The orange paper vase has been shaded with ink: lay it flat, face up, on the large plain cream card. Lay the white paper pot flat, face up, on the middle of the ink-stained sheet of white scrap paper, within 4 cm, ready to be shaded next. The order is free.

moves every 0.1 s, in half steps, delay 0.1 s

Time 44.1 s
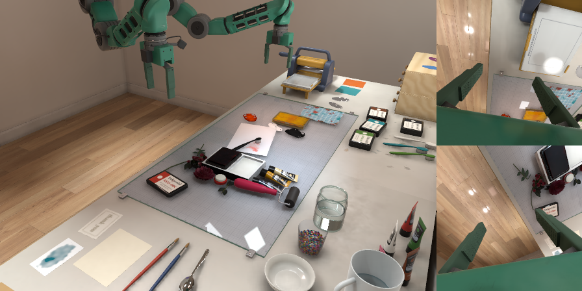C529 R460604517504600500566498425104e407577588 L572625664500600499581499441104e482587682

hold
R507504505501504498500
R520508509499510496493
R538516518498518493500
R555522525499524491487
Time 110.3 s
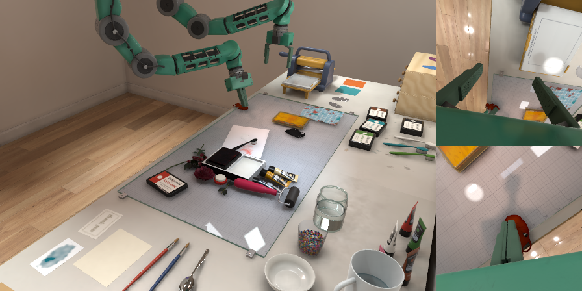C529 R535658608528587460419500442000e431604593 L572625664500600499581499441104e482587682

R493510491499488502500
R490510482499480502500
R483510475501474504500
R481510470501468504500
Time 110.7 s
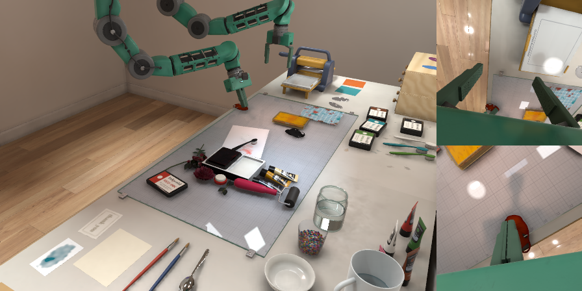C529 R535658607531587463423500436000e428604592 L573625664500600499581499441104e482587682

R481510470501464504500
R481510470501462504500
R479510469500462506500
R479510469500462506500
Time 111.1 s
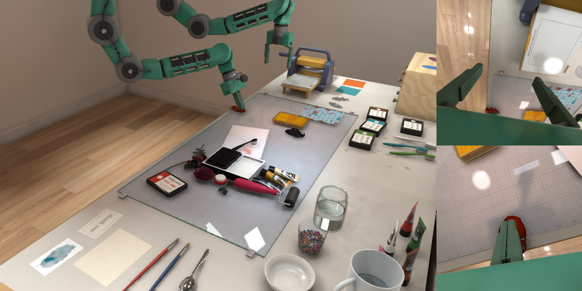C529 R531658601538588474444500417000e419606587 L573625664500600499581499441104e483587682

R478510471500462506500
R478510471501462504500
R478510471501462504500
R478510473501462504500
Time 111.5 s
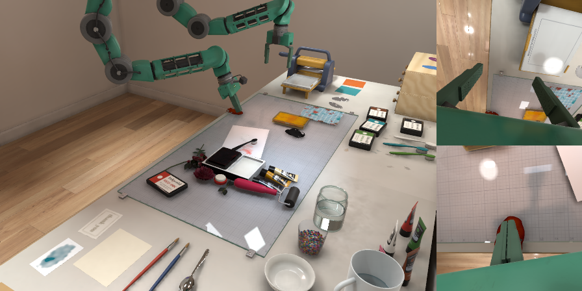C529 R528659596542590485468499405000e411607584 L573625664500600498581499441104e482587682

R478510473501462504500
R476510472500462506500
R476510472500464506500
R478510473501466504500
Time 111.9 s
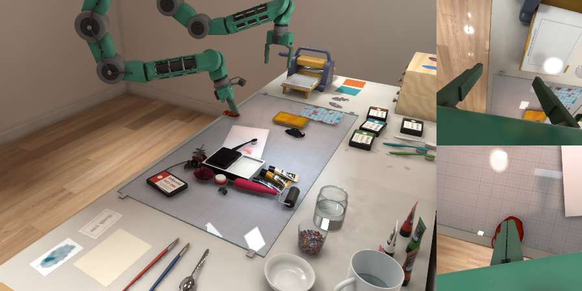C529 R525659591542591496493499400000e405606583 L573625664500600498581499441104e482587682

R479510476501470504500
R481510481501476504500
R486510487501484504500
R488510492499490502500
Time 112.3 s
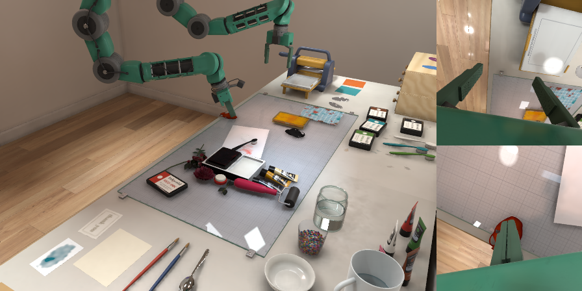C529 R522659587540591504511500401000e402606584 L573625664500600499581499441104e482587682

R491510497499496502500
hold
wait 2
R491510501
R488508504
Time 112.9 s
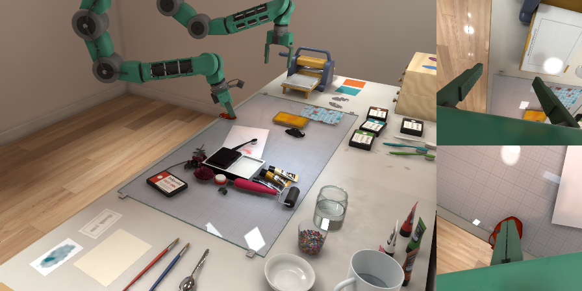C529 R521659586540592506515500401000e402606584 L573625664500600499581499441104e482587682

R486500504
R489490502501500503507
R493484502501506503500
R497484501501512504512
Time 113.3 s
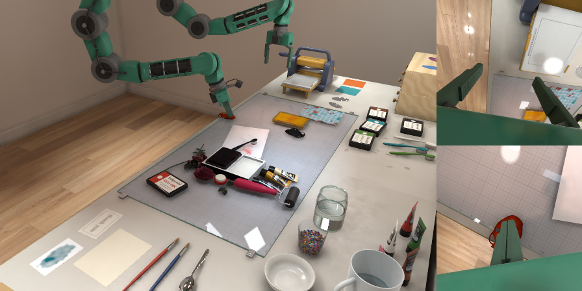C529 R519658587539592506515500401000e400606584 L572625664500600499581499441104e483587682

R492492504502520507500
R489496507501526509515
R487498506502530511500
R487498506502534511514
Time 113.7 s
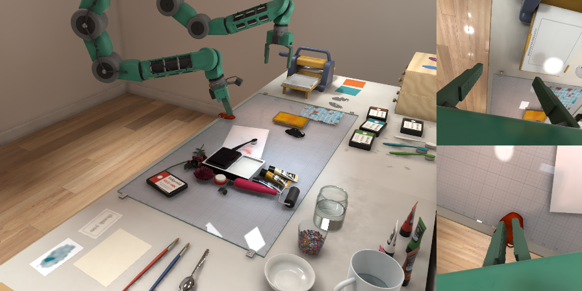C529 R518656587535593502502501400017e401605584 L572625664500600499581499441104e482587682

R485498505504534512500
R485498507504534514514
R485496507502534513500
R487496508502534511514
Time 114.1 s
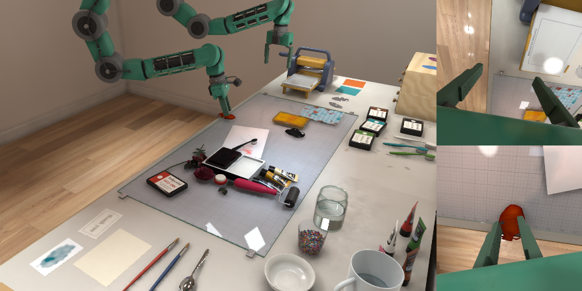C529 R515656589527596497478503402035e404605583 L572625664500600499581499441104e482587682

R485498507504534512500
R483498507504532512515
R487496508502530511500
R487498508500526511500
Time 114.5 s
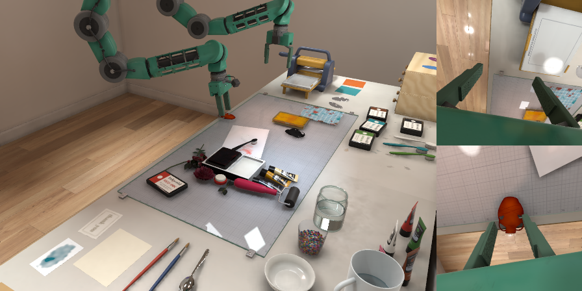C529 R512655590518598494455502411053e408605584 L572625664500600499581499441104e482587682

R492498506501520509500
R494500504502514505500
R496500501501508503500
hold
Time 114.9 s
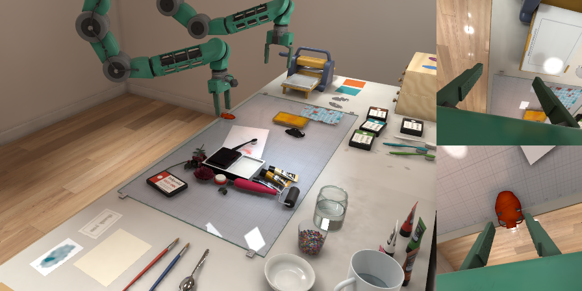C529 R510654591511599492443500418060e410605584 L572625664500600499581499441104e482587682

hold
hold
R499510502
R497520501
R497524501
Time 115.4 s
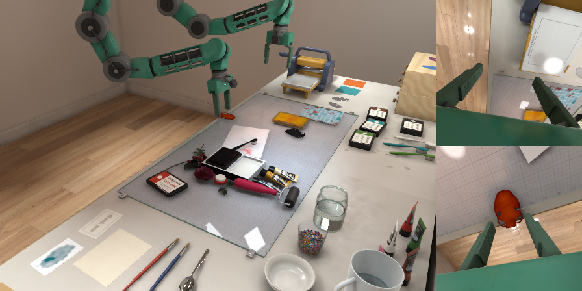C529 R510655591510599493441500419060e410605584 L572625664500600499581499441104e482587682

R500518500
R500510500500500500500
R500504500
hold
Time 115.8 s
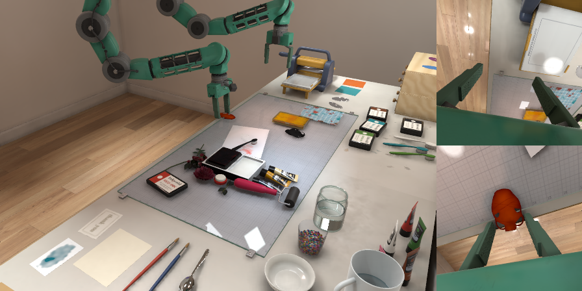C529 R509659592510599493441500419059e410605584 L572625664500600499581499441104e482587682

hold
R500504500499500502493
hold
hold
hold
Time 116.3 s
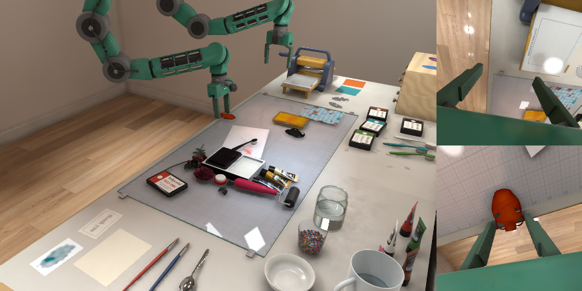C529 R509659592510599493441500419059e410605584 L572625664500600499581499441104e482587682

hold
hold
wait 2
R498500499
R498498499
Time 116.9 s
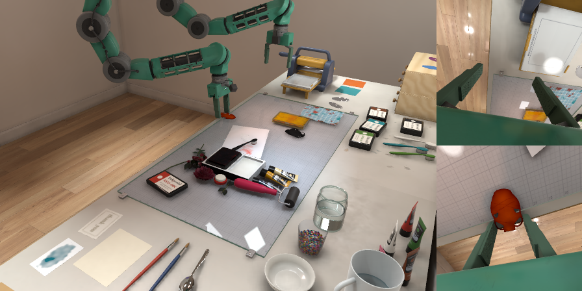C529 R510659592510599493441500419052e410605584 L572625664500600499581499441104e482587682

hold
hold
R503498499
hold
R500498500
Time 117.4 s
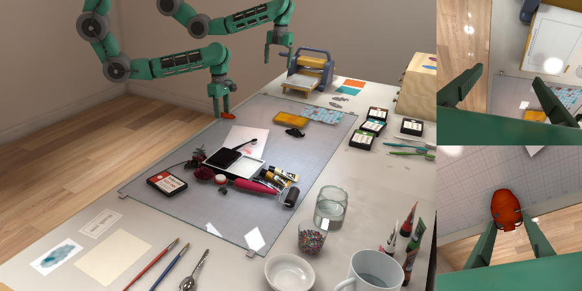C529 R509659592509599493441500419052e410605584 L572625664500600499581499441104e482587682

hold
R500500500
R500502500
R500504500500500500504
hold
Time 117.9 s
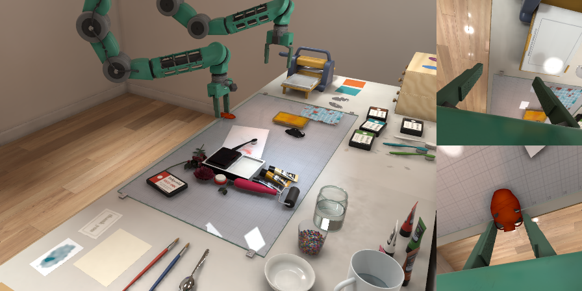C529 R509659592510599493441500419052e410605584 L572625664500600499581499441104e482587682

R500502500
hold
hold
hold
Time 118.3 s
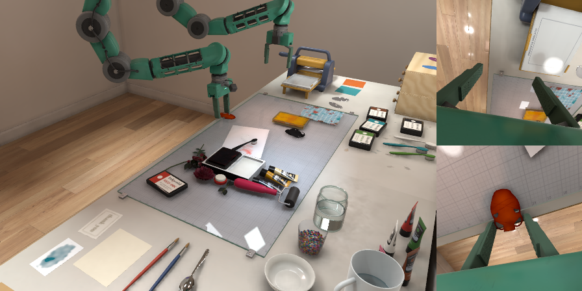C529 R509659591510599493441500419056e410605584 L572625664500600499581499441104e482587682

hold
hold
R500502500500500500496
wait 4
R500498500
hold
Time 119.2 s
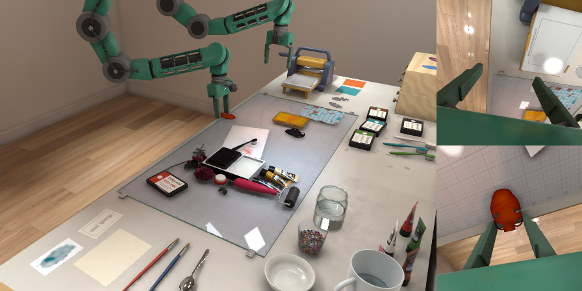C529 R509659591510599493441500419052e410605584 L572625664500600499581499441104e482587682

hold
hold
R502486501
R503474499
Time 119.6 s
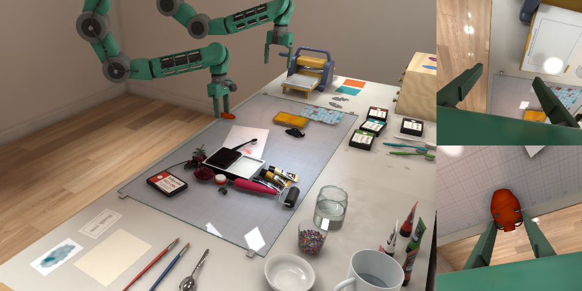C529 R509659591510599493441500419052e410605584 L572625664500600499581499441104e482587682

R510470495
R518470490
R533464480
R545454467500502500500
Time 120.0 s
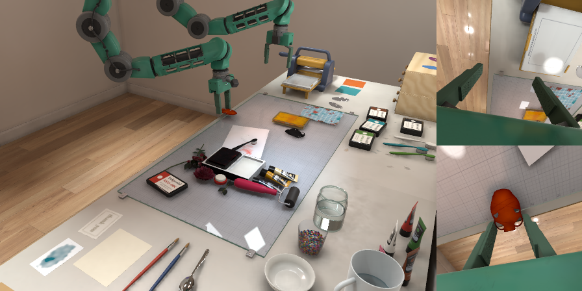C529 R511654591510599493441500419052e412604584 L572625664500600499581499441104e482587682

R544446448500504500500
R533442429500508500500
R505452413500512500500
R479466402500518500500
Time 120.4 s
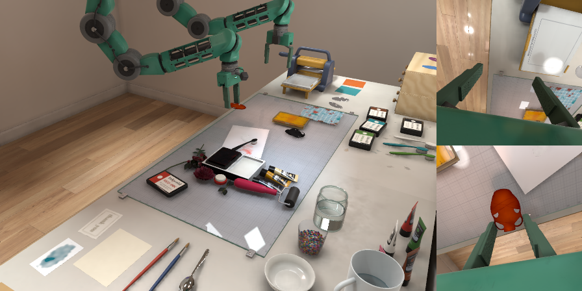C529 R519643581510599493439500421052e421602584 L573625664500600499581499441104e482587682

R462482396500520500500
R460492395498520499500
R462496396497518501500
R462498396499518502500
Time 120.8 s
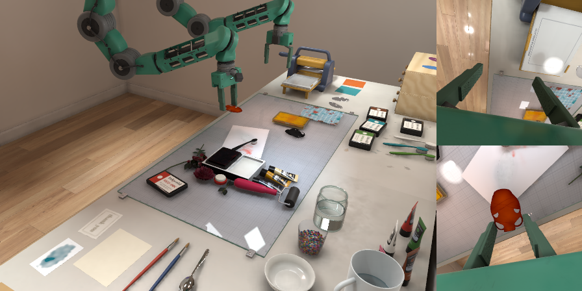C529 R513638560509599492429501430052e419602582 L572625664500600498581499441104e482587682

R462500396500520500500
R461502393498520499500
R462502396497520501500
R463500394499520502500
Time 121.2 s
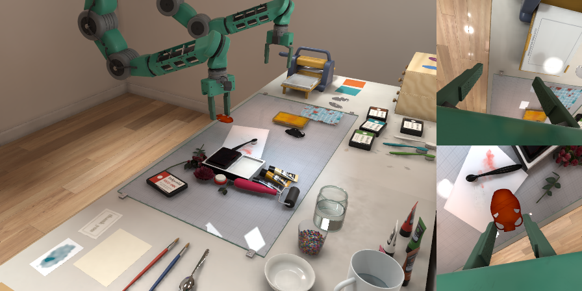C529 R506638538508599491420501440052e417601580 L572625664500600498581499441104e482587682

R463498394500520500500
R461498393498520499500
R460500395497520501500
R462500396497520501500
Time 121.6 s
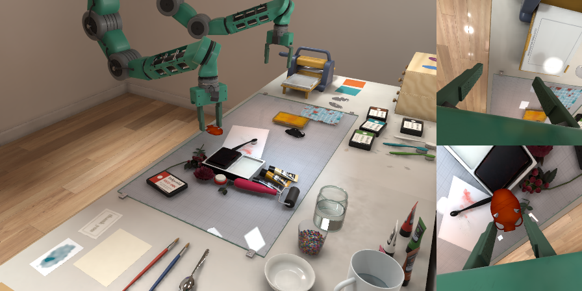C529 R498638517506599490412501452052e420601576 L572625664500600498581499441104e482587682

R465500394500520500500
R461500393500520500500
R461498393498520499500
R462500396497520501500
